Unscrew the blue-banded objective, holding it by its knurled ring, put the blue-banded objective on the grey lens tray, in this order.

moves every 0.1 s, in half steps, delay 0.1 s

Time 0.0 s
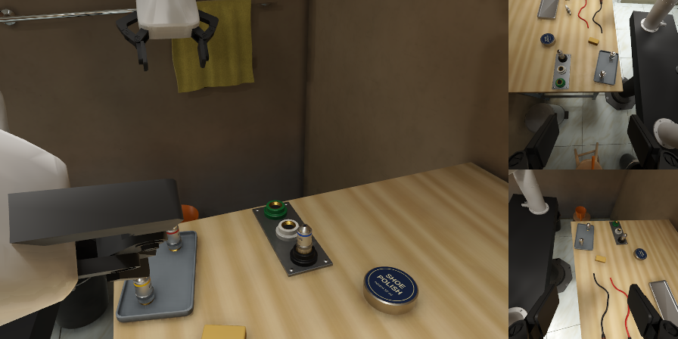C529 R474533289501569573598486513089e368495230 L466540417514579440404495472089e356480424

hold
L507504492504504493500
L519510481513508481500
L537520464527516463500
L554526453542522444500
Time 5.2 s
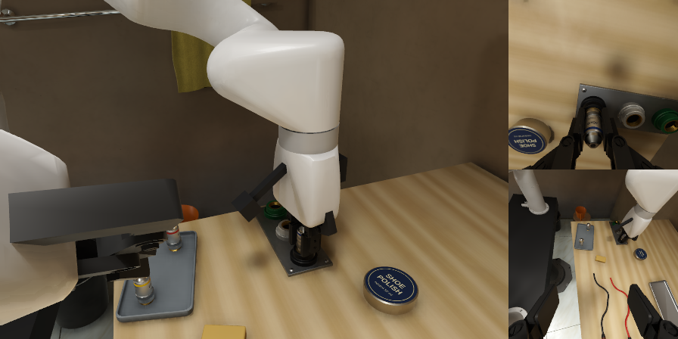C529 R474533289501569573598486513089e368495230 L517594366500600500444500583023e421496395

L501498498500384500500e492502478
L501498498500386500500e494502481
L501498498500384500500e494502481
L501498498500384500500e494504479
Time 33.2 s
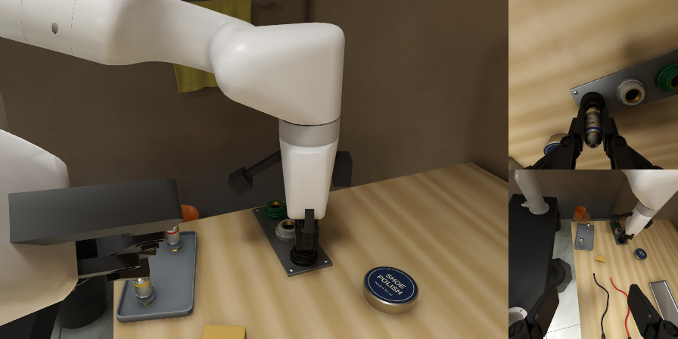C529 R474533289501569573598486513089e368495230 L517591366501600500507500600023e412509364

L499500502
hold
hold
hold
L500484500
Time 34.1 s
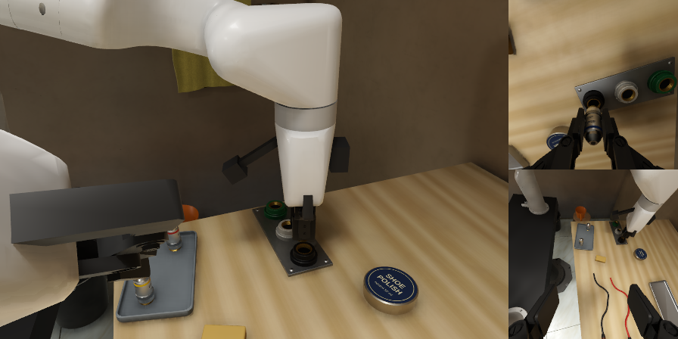C529 R474533289501569573598486513089e368495230 L515584366500600500502500600024e410507365

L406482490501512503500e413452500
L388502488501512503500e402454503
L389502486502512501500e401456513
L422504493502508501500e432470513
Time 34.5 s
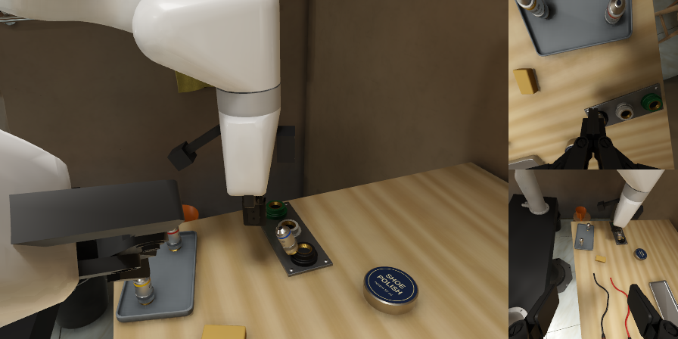C529 R474533289501569573598486513089e368494230 L496580364501600499511501599000e394497366

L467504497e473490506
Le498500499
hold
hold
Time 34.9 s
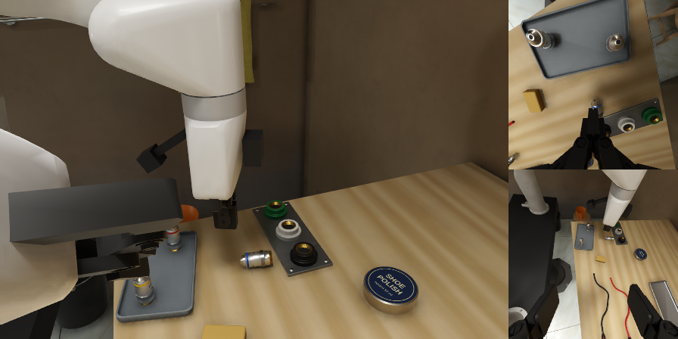C529 R474533289501569573598486513089e368495230 L488581363501600500513500599000e385493368

L508514501500494487540
L516528501498486474540e468516475
L519538500498482468540e461530459
L524536504499482466540e467532461
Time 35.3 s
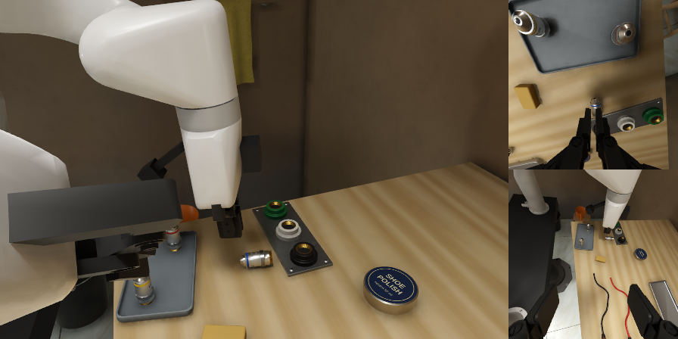C529 R474533289501569573598486513089e368495230 L491584363512599500507499600014e382494366

L524538504501484465527e473528468
L523540506501484466500
L522540503499486470500
L521536505499488478500
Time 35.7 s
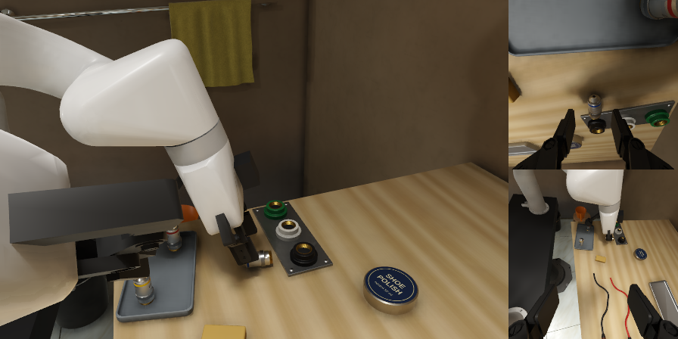C529 R474533289501569573598486513089e368495230 L495592364533594502496500600050e377500359

L516532503500494487500
L512524502
hold
L502504501
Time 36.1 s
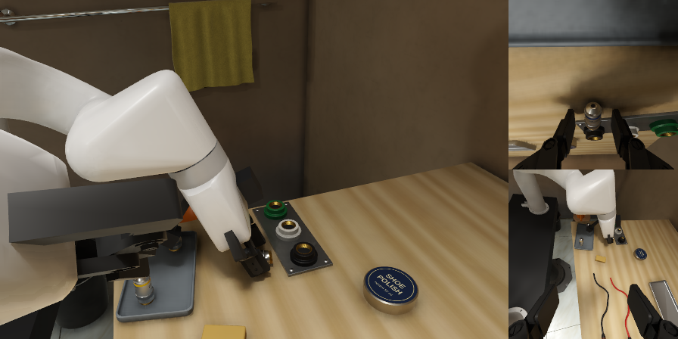C529 R474533289501569573598486513089e368495230 L498598364540591503492500600050e379503356

hold
hold
hold
L500500500500500500460
L500500500500500500460
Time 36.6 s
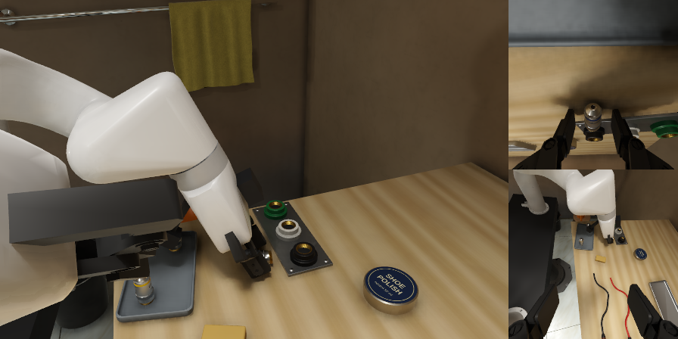C529 R474533289501569573598486513089e368495230 L499598364541591503492500600050e379504356

L500500500500500500460
L500500500500500500461
hold
hold
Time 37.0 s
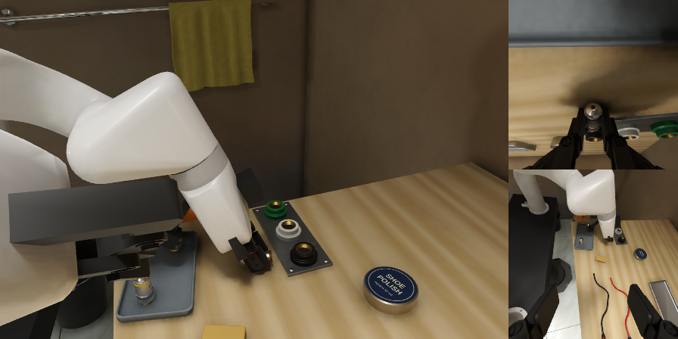C529 R474533289501569573598486513089e368495230 L499598364541591503492500600023e379504356

L503496499501500503500
L503490499502500507500
L503484499501502517500
L503480499499504527500
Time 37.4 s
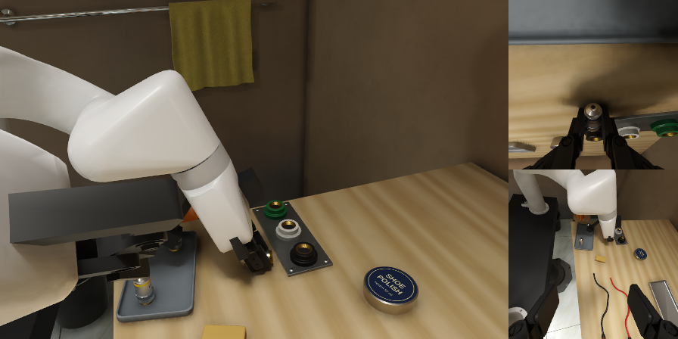C529 R474533289501569573598486513089e368495230 L499598364539592504492499600023e380504356

L504476501501506534500
L500472500502506539500
L500468500504506539500
L498464499503506541500
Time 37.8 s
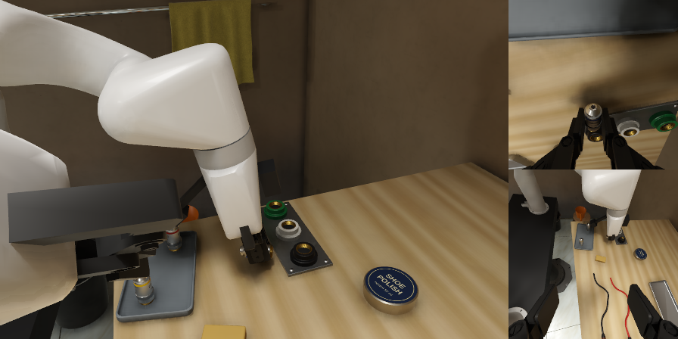C529 R474533289501569573598486513089e368495230 L499594364521598504496497600023e387503358

L492464499503506541500
L484462499501506540500
L475464498501506540500
L466470495503506541500
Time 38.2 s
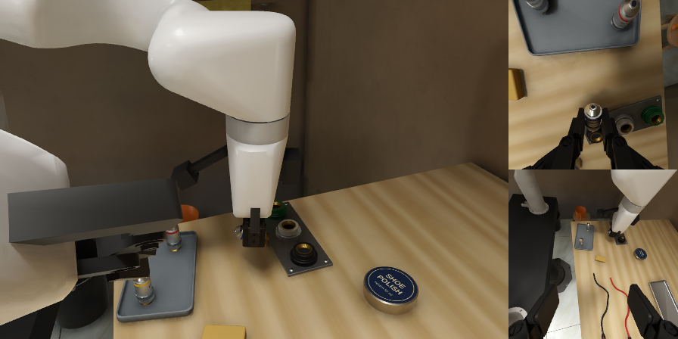C529 R474533289501569573598486512089e368495230 L497586364490599506501494600023e399503362

L458480494503506541500
L452488492502506543500
L451496494500506542500
L449502494500506542500
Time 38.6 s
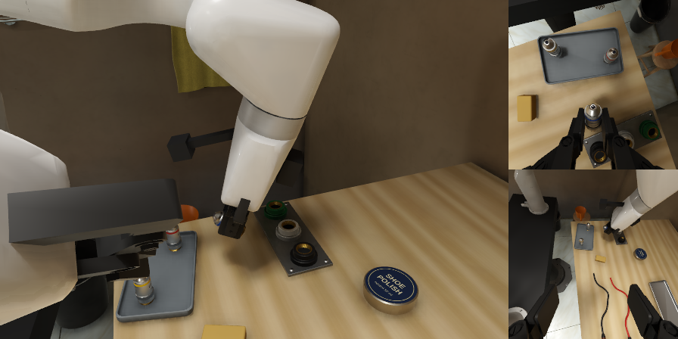C529 R474533289501569573598486512089e368495230 L489581363464593510508493599023e408506365

L449504494503506541500
L449504494503506541500
L451506494502506543500
L455506495500506542500
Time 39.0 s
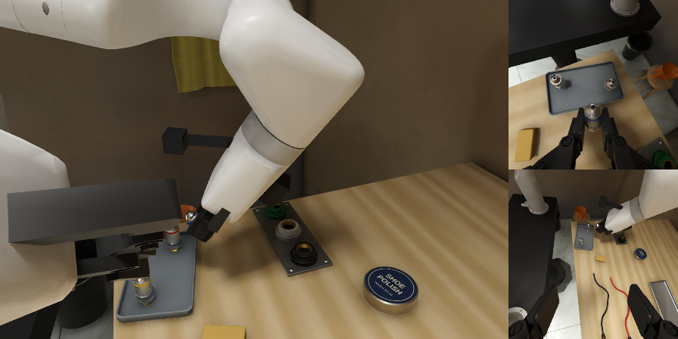C529 R474533289501569573598486513089e368495230 L479581362440579514514493599023e417511366

L460504493500506542500
L462504494501506540500
L468506495503504541500
L470504496504504539500
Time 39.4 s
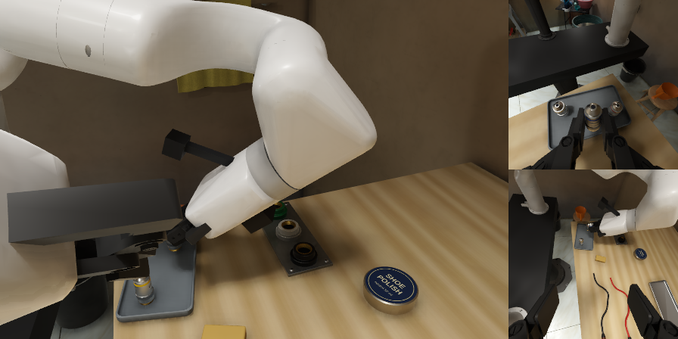C529 R474533289501569573598486512089e368495230 L471582361421558518520497598023e425520368

L475504498502504532500
L478502497501504523500
L485502499500502513500
L494502500500500506500
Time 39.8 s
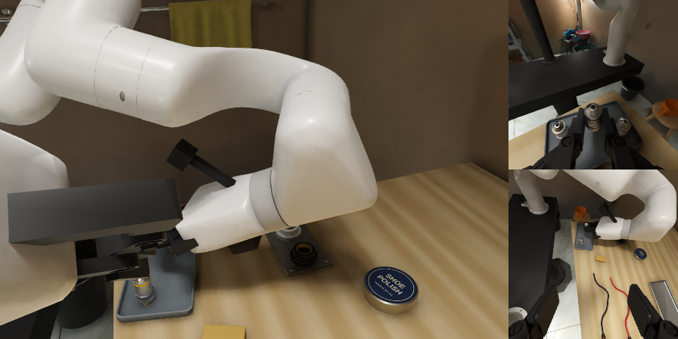C529 R474533289501569573598486513089e368495230 L465583361410539521523500597023e432530371

hold
hold
hold
L498518499
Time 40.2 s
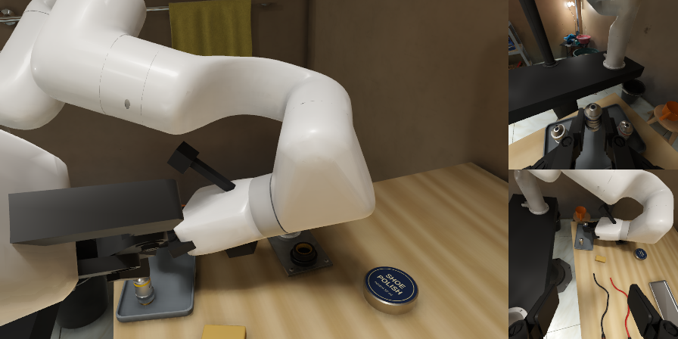C529 R474533289501569573598486513089e368495230 L465583361409536521523500597023e433531371

L498536499
L498546499
L502544501
L502538501
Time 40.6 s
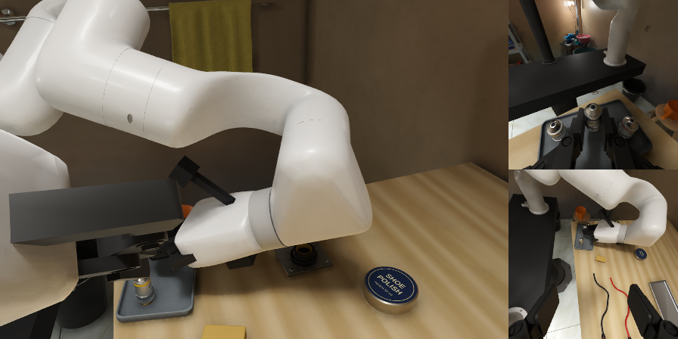C529 R474533289501569573598486513089e368495230 L464589361409536522523500597023e433533370

L500532500
L500522500
L500514500
L500508500
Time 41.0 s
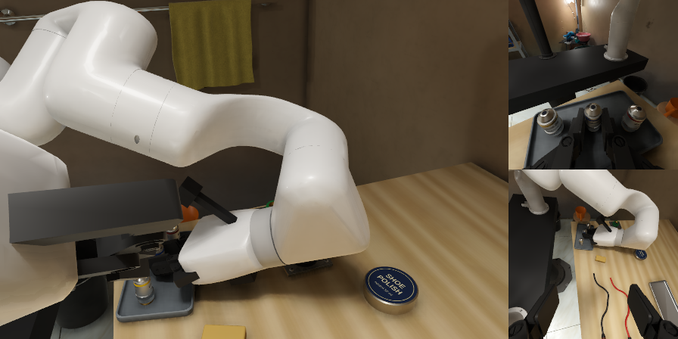C529 R474533289501569573598486513089e368495230 L465596361409536521523500597023e433536370

hold
hold
L500502500500500500517
L503498499
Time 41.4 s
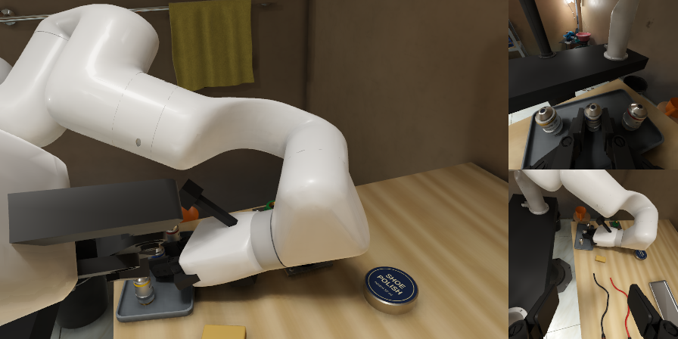C529 R474533289501569573598486513089e368495230 L465596361409536521523500597023e434537370

L512480496
L525458494499500496500
L532440494497500484500
L532428494493500470500
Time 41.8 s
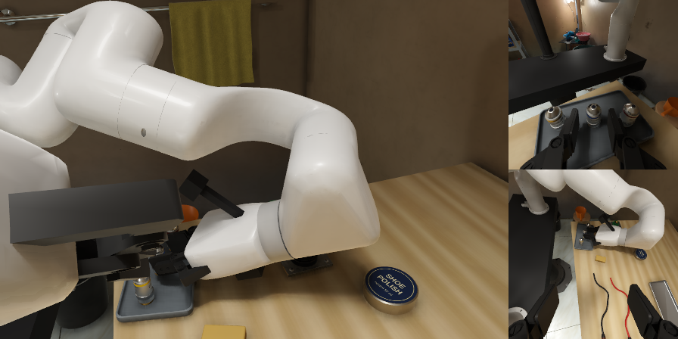C529 R474533289501569573598486513089e368495230 L468591360410538522523500597040e436538372

L523420493491500463500e451410477
L513424498491500463500
L504430499491500463500
L502432501492500461500
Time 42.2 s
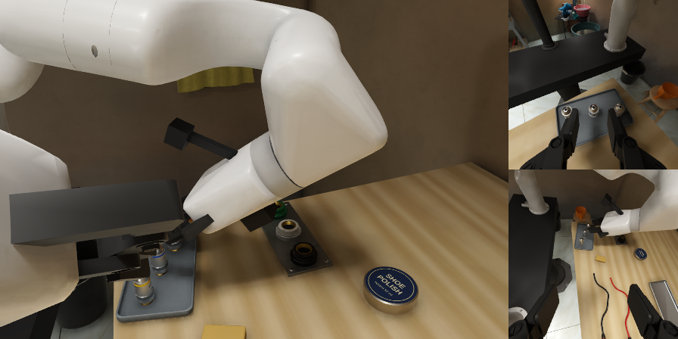C529 R474533289501569573598486513089e368495230 L472576359422560518523500597040e428522370

L499442497492500461500
L500450500493500459500
L500456500492502461500
L500462500492502461500
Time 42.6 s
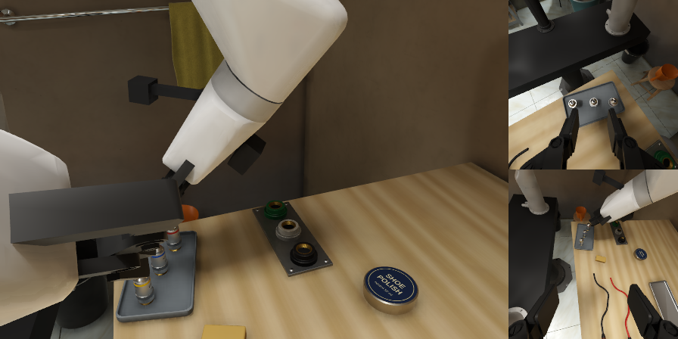C529 R474533289501569573598486513089e368494230 L472565359439578514523500597040e411503369

L503470499492500461500e411446514
L502478501493500464500e417462508
L501490498495500477500e446478505
hold
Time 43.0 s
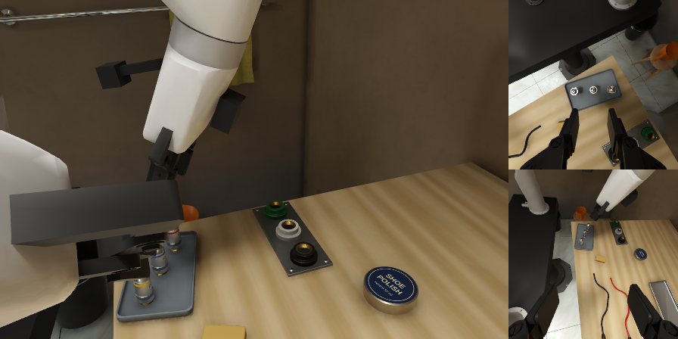C529 R474533289501569573598486513089e368494230 L472558359464593508523500597040e394492372

L502500501501500498500
hold
hold
hold
